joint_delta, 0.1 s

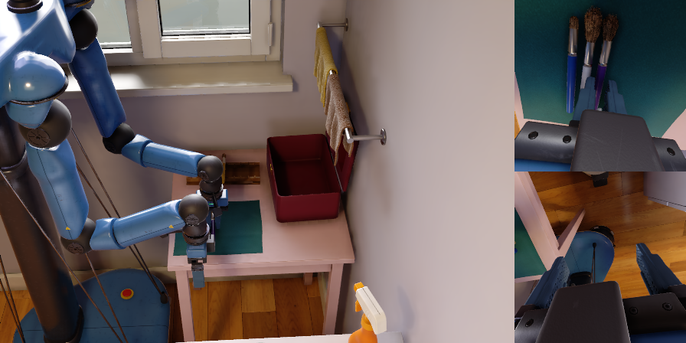R joints 4 -4 119 0 -115 -4, 394 -239 121, 0 0 -100, 0 -100 0, 94. L joints -29 7 90 0 -97 120, 427 19 28, 0 -1 -100, 100 1 0, 16. Torso joints 672. Base. Camera 495 -1392 1468, 4 75 -66, 100 -5 0

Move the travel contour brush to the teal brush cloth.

L499495505500499501505 B500500500
